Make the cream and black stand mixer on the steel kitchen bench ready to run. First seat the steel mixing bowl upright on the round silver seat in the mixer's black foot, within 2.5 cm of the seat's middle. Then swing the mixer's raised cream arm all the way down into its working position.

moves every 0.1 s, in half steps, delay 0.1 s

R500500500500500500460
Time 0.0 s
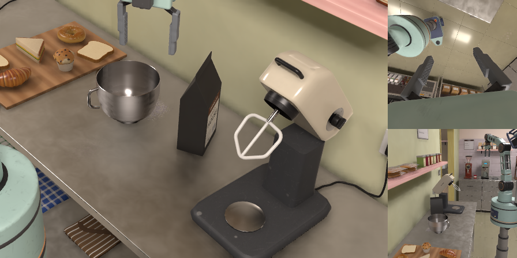C539 R493648483500600500597500476080e407621505

R501506508500500500460
R501518521500500500460
R500540542
R499564568503502501472
R497582588506504504500
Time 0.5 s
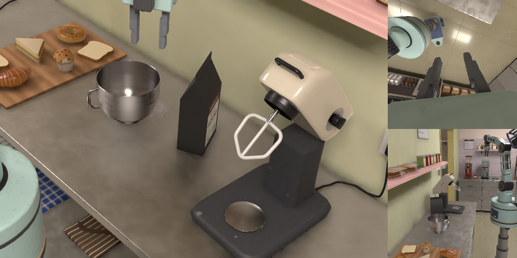C539 R493652487500600500597500476040e406620506

R498594601510508505500
R495598606513510506500
R493600606515512507500
R489600608515512507500
R488600608517512507500
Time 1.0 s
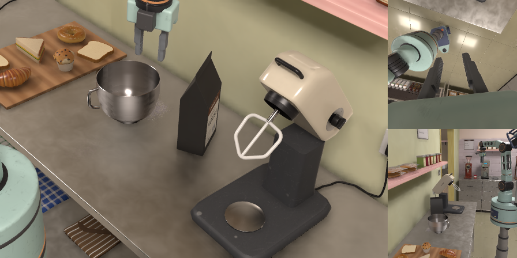C539 R492672508496600508595506471036e401620509

R487600607517514505500
R485600607518514504500
R482600606516514503500
R481600607516514503500
R478598605515514501500
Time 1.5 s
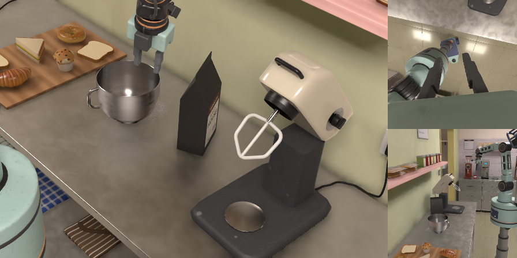C539 R490694531494598520592513463036e401619511

R476598606517514500500
R472596606516514498500
R469596604514514497500
R469594604514514497500
R467594605513514495500
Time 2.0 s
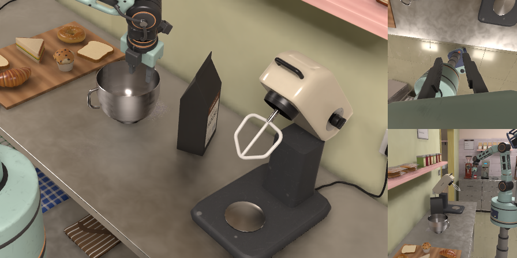C539 R484714553497595531588518455036e402620513

R465592606513516495500
R461592605513516493500
R459590606511516494500
R457588605510516492500e542510521
R455586605510516492500
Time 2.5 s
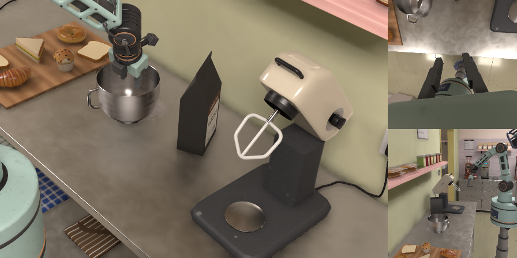C539 R476736578504592539582519446036e409621517

R452584604509518490500
R450580605509518490500
R447578608507518491500
R445578607507518489500
R445576607505518490500
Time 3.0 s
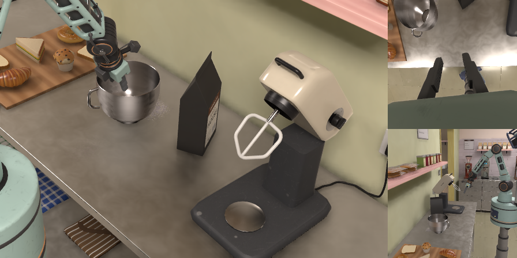C539 R467752598514589543576517438036e418624524

R442574606504520488500
R440572606504520488500
R438572607502522487500e492548632
R439572604502522487500e482554634
R439570602500522487500e467560635
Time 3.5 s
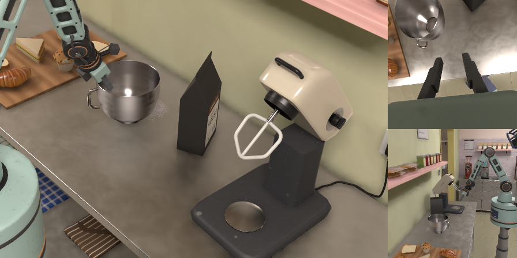C539 R455767620528586542568513428036e423632547

R438570601500522487500e456566632
R437568603497522486500e446572629
R439568602497524486500e442578623
R436570601495522487500e443586616
R436570599496522489500e450592605
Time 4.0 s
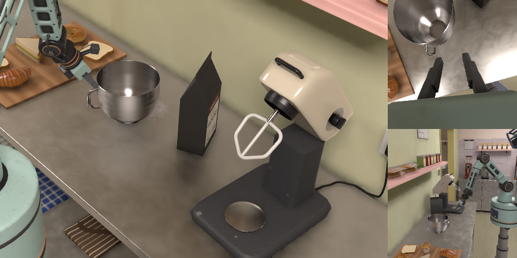C539 R442782642542584535556506417036e414646575

R439572598495518491500
R447572595497514492500
R461568582498508494500
R477556561
R492538537
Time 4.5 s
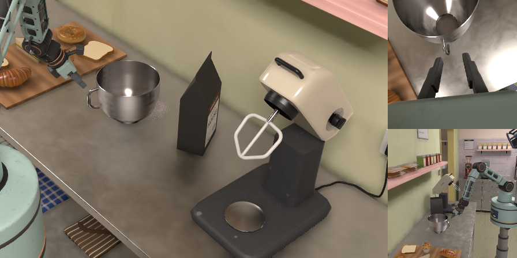C539 R431797661551582527547500412036e406666594

hold
hold
hold
hold
R500498500
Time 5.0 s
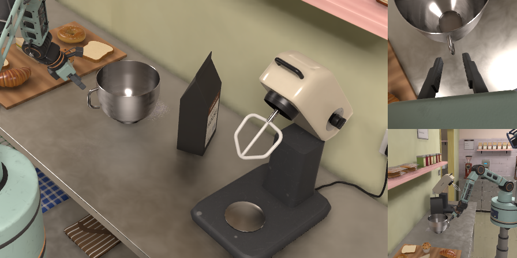C539 R430801664551582527547500412036e405672598

R504504501
R508514504
R516532509
R531560521
R544582529
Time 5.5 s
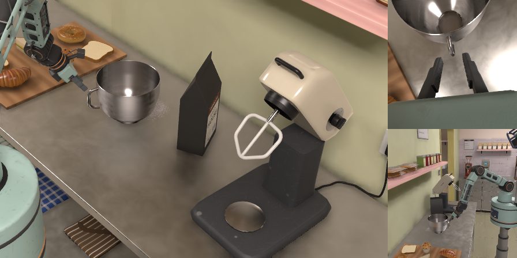C539 R432804665551582527546500411036e406674599

R549590531
R549582529
R540564522
R526542514
R513522508
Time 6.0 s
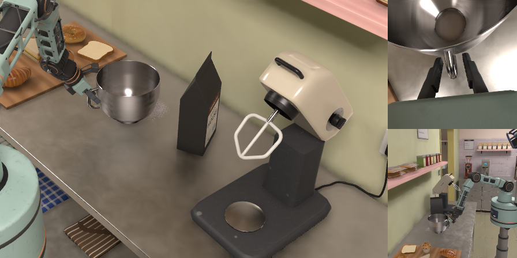C539 R442821671551582527546500411036e410690605

R505508502
hold
hold
hold
hold
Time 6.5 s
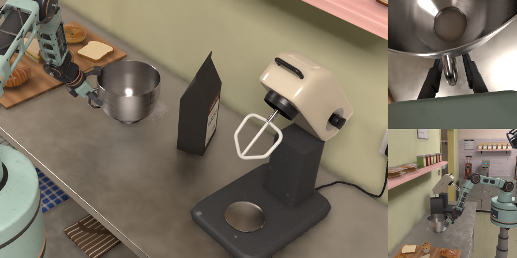C539 R443823672551582527547500412036e411693606

R501498496
R500496494
R499498498
R499498504
hold
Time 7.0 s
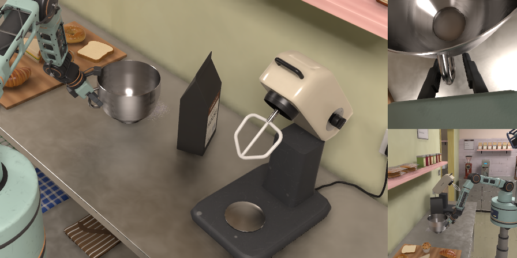C539 R443822671551582527547500411036e411693605

R498498501
hold
R500500500500500500464
R501498497
R501498497
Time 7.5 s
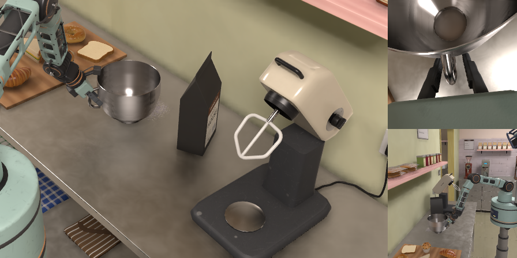C539 R443822672551582527547500412036e411693606

hold
hold
hold
R499498498
R499488498
R499476496
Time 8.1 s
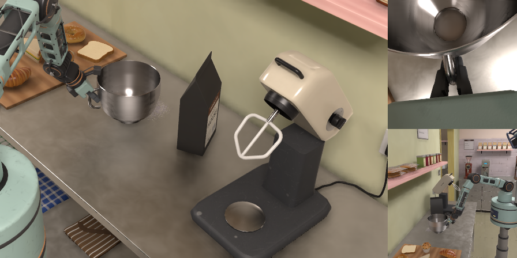C539 R443822672551582527547500412010e411693605

R499452485500502500500
R500436477501504497500
R501436468502506495500
R497448467
R498468477
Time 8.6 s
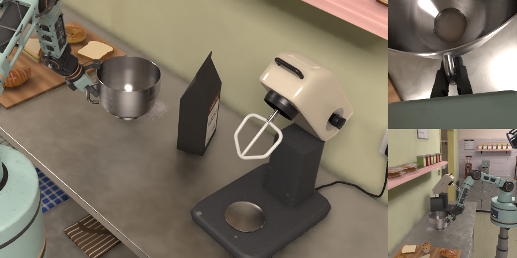C539 R442813668550583525545500411010e412684602

hold
hold
hold
R500494500502502495500
hold
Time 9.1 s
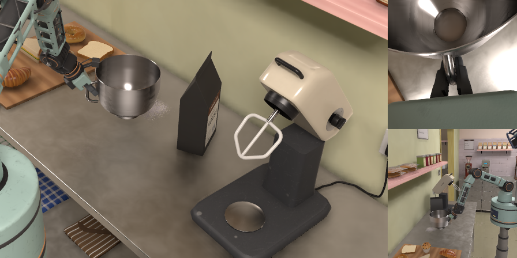C539 R442811666551583525544500410010e412680601

R501494496
R499494485502502495500
R501492468502504495500
R502486440502510495500
R505482413502516495500
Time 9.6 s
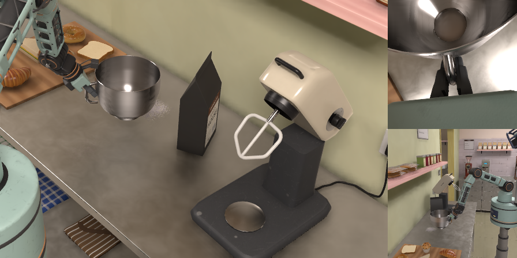C539 R442811663552582524542500409010e411680601

R512480385502520495500
R521480367502522495500
R530480358501524497500
R540478354501524497500
R554478358501524497500e537456461
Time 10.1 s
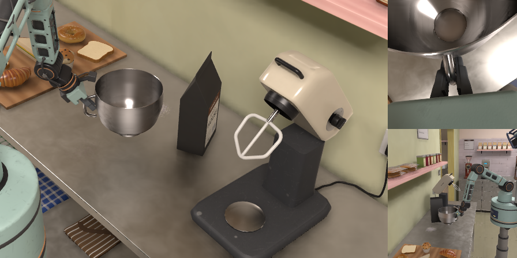C539 R445807638555582517529501404010e410670596

R563478361501522496500e545462461
R577478369501520496500e555468459
R586476376499520496500e555470457
R597476385501518496500e559472456
R604478391499518496500e562478453
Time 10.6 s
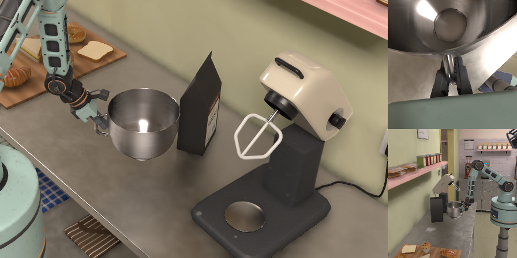C539 R460803611557582509514501401010e420662587

R611480399501514496500e565482451
R616482403500514494500e567488451
R618484409500512494500e569492448
R622488414498514494500
R626490419498512494500
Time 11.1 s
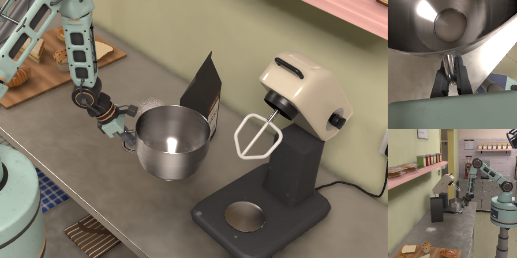C539 R483801590557582503504501400010e435659576

R628494423500510494500
R629498427500508494500
R631504428500508494500
R632510430501508496500e572530453
R629514433500508494500e572536453
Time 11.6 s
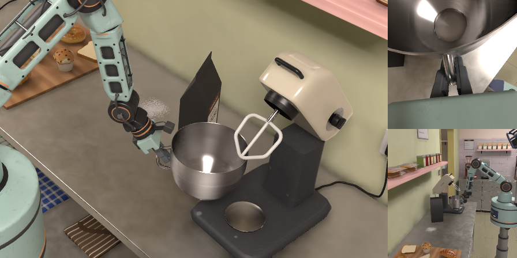C539 R510801574557582499497500400011e449661566

R622518438
R610524444500506494500
R589526458
R566526470
R540524482
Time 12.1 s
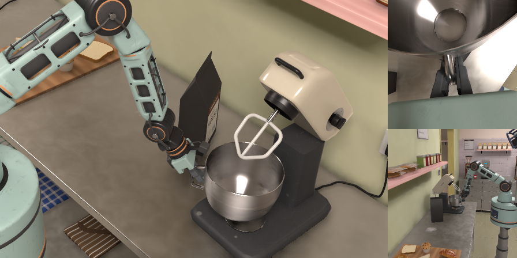C539 R533807562557582497493500400010e463669557

R522520490
R509512497
hold
hold
hold
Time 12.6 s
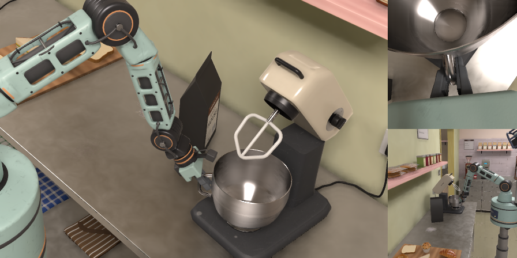C539 R538811560558581496493500400010e467674556

hold
R498496501499500498520
R500498500499500503500
hold
hold
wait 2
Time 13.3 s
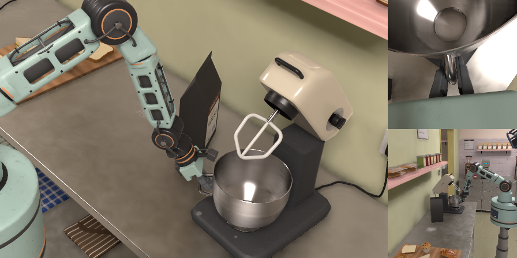C539 R538811561557582496493500400022e466674557

R497500499
R494492500
R485480501
R473452501
R458424502503500501500
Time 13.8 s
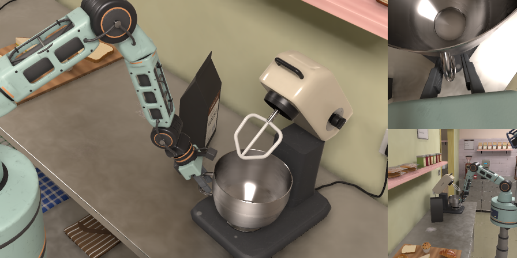C539 R536809561557582496493500400031e466673557

R454396502508504504500
R456378503518508509500
R469368503528514513500
R482364502536516517500
R500362500538516518500
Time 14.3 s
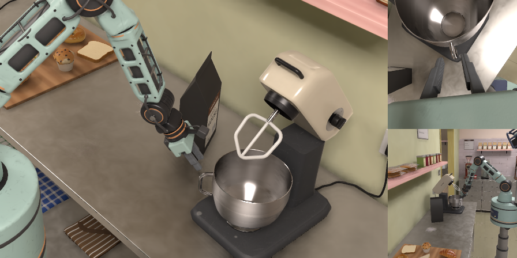C539 R528787562554584502488510401031e454655551

R515360501540516518500
R529360498542516517500e450436426
R541362496541514515500
R553364494541512513500
R561366493542512511500
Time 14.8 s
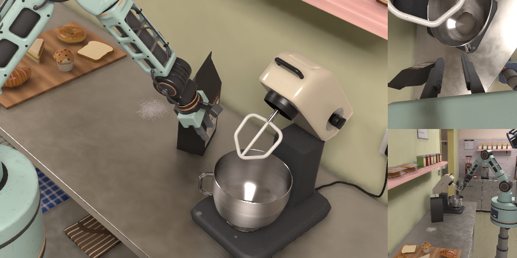C539 R533758561545587522475536410031e443638535

R568370495542512511500
R573372495543512508500
R578374498543510508500
R582376498543510508500
R584378502546512509500
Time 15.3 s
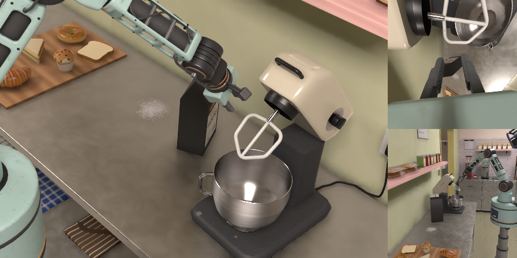C539 R549728560542579546463560429031e442635524

R585382506546512509500
R588390513546512509500
R590400521541510509500
R582426528532508506500
R568456531518504504500
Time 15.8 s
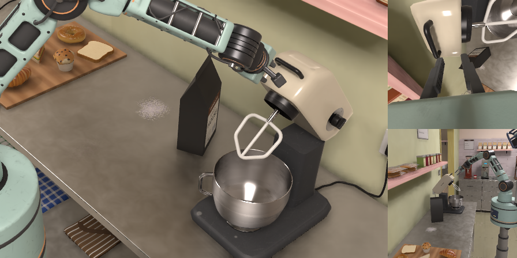C539 R565708563541566563455575452031e449639520

R544482527509502501500
hold
R506496504
R500498500
hold
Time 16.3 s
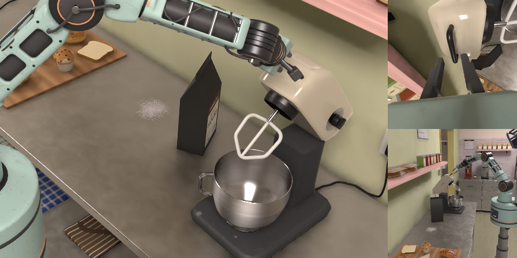C539 R573704567541563566453577457031e456645521

hold
R504508505
R510516516
R516528533
R522532539
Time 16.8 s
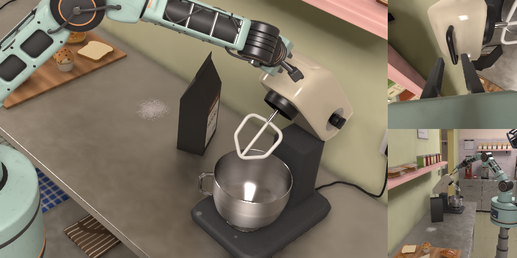C539 R574705568541562566453577457031e457646521

R520530538
R516524526
R510514516
hold
hold
